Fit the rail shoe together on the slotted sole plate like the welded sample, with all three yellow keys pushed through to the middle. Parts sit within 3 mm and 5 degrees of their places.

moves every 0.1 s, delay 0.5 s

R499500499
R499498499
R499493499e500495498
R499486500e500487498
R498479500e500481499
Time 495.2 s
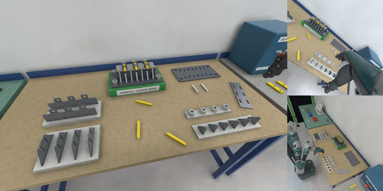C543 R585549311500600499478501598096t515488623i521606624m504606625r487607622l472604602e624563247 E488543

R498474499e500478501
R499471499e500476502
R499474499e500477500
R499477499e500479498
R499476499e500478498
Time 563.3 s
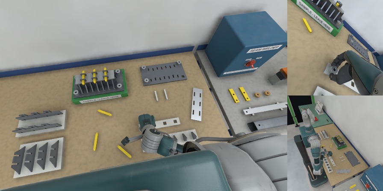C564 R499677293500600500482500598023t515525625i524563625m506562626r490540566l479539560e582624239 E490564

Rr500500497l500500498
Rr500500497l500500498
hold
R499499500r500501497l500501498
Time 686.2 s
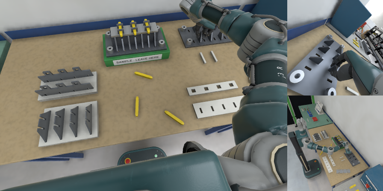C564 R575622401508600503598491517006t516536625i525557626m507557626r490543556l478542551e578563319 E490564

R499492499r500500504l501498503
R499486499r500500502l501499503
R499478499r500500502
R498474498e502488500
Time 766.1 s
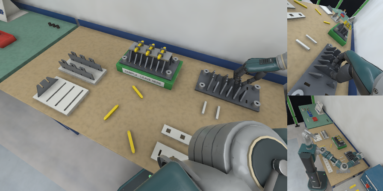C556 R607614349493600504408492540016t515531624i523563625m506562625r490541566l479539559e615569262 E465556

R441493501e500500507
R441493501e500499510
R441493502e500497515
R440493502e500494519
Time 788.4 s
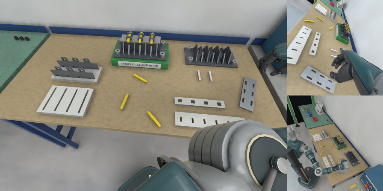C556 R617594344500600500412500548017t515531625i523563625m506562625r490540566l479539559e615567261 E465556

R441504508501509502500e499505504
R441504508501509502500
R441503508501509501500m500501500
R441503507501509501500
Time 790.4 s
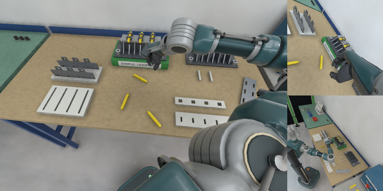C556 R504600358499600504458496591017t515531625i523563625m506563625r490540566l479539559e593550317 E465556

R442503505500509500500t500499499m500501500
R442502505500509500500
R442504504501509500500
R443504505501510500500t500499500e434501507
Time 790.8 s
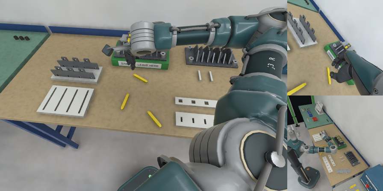C556 R481602360499600505470495595018t515531625i524564625m506563625r490540566l479539559e568545335 E465556

R443503505501510501500e436502502
R443503505501509501500e435502496
R444505505501509500500
R444503505501509500500
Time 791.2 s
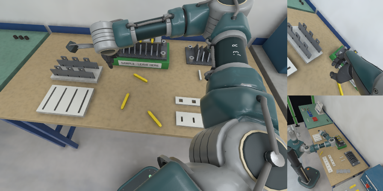C556 R458602363499600506482494598019t515530624i524564625m506564625r490540566l479539559e541543342 E465556

R447503505501508500500
R454505504501507500500
R463506503501506500500
R475508502501504501500
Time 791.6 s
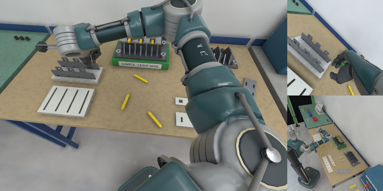C556 R435604366500600507496493600020t515530624i524564625m506564625r490540566l479539559e515544341 E465556

R486509501501502501500
R495506501
hold
hold
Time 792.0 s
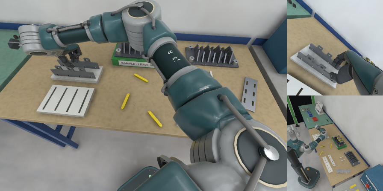C556 R416604368501600508506492600020t515529624i524564625m506564625r490540566l479539559e497547335 E465556

hold
hold
hold
R501499497
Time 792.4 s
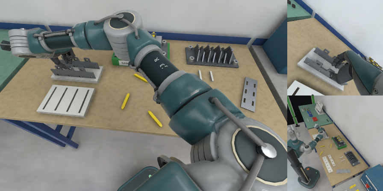C556 R409607369501600508510492599020t515529624i524564625m506564625r490540566l479539559e489550331 E465556

hold
R501499498
hold
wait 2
R501504500500501499500
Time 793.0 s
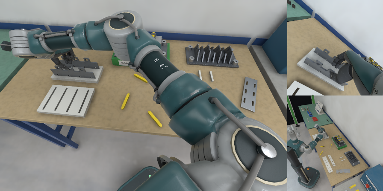C556 R409607369501600508510492599020t515529624i524564625m506564625r490540566l479539559e489550331 E465556

R502510500500502499500t500501500i500499500m500499500
R502516500t500504499m500498499r500500499e496506498
R501519499501501500500t500501500m500498500r500501500
R500517498t500502500m500499500
R500513498t501509498i499496499m500496499r500501498l500500498
R500506498t500501500i500499500m500499500r499500500l501500500
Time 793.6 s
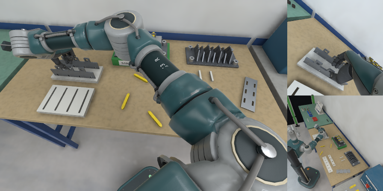C556 R410608369501600508510492599020t515530624i524564625m506564625r490540566l479539559e489552331 E465556

Rt500507498i500496499m500496499r500500498l500500499
Rt499495502i501502501m500502501r500499501l500500501
Rt499498501i500500501m500499501r500500501
Rt500500502i500498501m500497501
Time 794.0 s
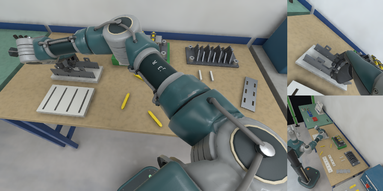C556 R410615369502600509512491599016t515531624i523563625m506562625r490540566l479539559e488553330 E465556

Rt500504500i500496500
Rt500505500i500495500m500495500
Rt500505500i500495500m500495500
Rt500501500i500495500m500499500
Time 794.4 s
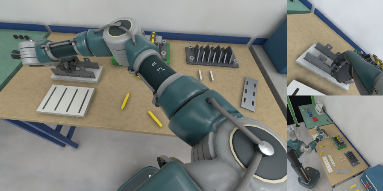C556 R410616369502600509512491599011t515535624i524561625m506560625r490540565l478539559e488554330 E465556

Rt500499500i500494500
R500500499t501507498i499498499m500496498
Rt501516494i498495497m500492496r500500497l501500498
Rt502524490i498492495m499490495
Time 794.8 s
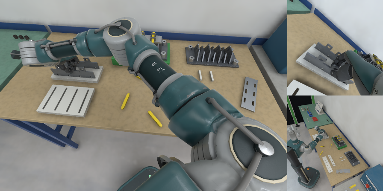C556 R410616369502600509512491599005t515537625i524557626m506556626r490540566l478539559e488554330 E465556

Rt503523491i498490496m499490495r500500497l501500497
Ri498490496m499489495r500500497
Rl501500498
Rr500500497l500500498
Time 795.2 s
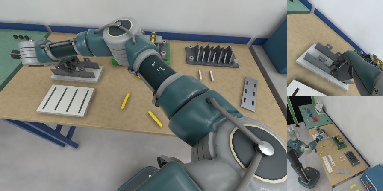C556 R410616369502600509512491599004t515536625i524554626m506555625r490540566l478539559e488554330 E465556

Rr500500497l500500498
hold
R500496499m499489494r500501497l500501498
R500491499
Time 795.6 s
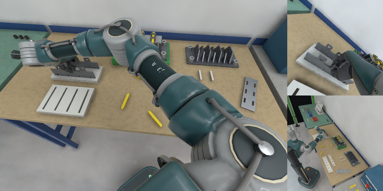C556 R410616369502600509512491599001t515539624i524555625m506555625r490540562l479539556e488554330 E465556

R500485499
R500480498t502521491r500501499l500501498
R500480499
R500483500
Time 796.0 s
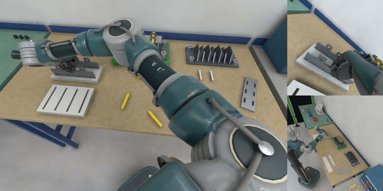C556 R410616369502600509512491599001t515539624i524554625m507555625r490540559l479540553e488554330 E465556

R500485501r499501499
hold
hold
hold
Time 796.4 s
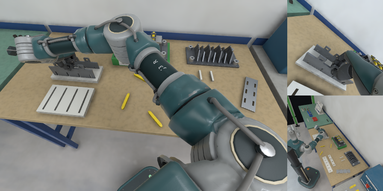C556 R410611369502600509512491599001t515539624i524555625m507554625r490542557l478541551e489552330 E465556

hold
hold
R503491498
R507485498
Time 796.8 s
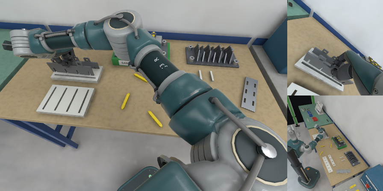C556 R410608370502600509512491599001t515539624i524555625m507554625r490542556l478541551e489550331 E465556

R517481497
R529483495e528486513
R542484494
R550486493
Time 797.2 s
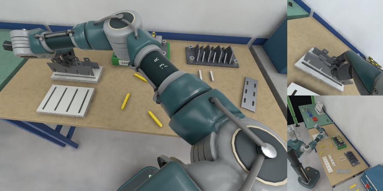C556 R411607370502600509512491599001t515539624i524555625m507554625r490542556l478541551e490550331 E465556

R555487493
R556487492e554490512
R556487492500499500500e554490508
R556488492e556494505
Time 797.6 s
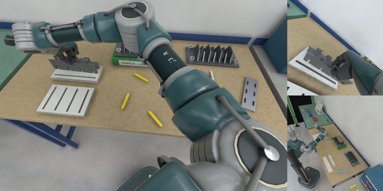C556 R419602369502600509512491599001t515539624i524555625m507554625r490542556l478541551e496546334 E465556

R556488492e555496501
R556488493e554495497
R556488493e555496493
R557488494
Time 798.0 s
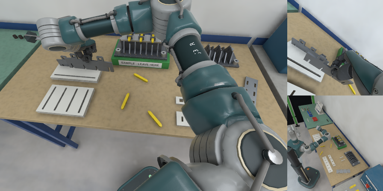C556 R443597366501600509511491599001t515539624i524555625m507554625r490542556l478541551e523541341 E465556

R558488496
R558489498500500499500
R558491501
R557491503
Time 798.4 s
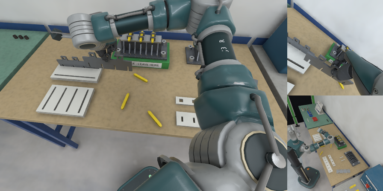C556 R466594364501600509511491599001t515539624i524555625m507554625r490542556l478541551e545539341 E465556

R557492506500500499500e554512468
R557493509e551512464
R557494511
R556495513
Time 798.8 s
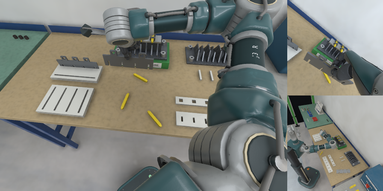C556 R489591363501600508511491599001t515539624i524555625m507554625r490542556l478541551e569542334 E465556

R555496516501500499500
R555497519
R554497521
R553498522e518515470
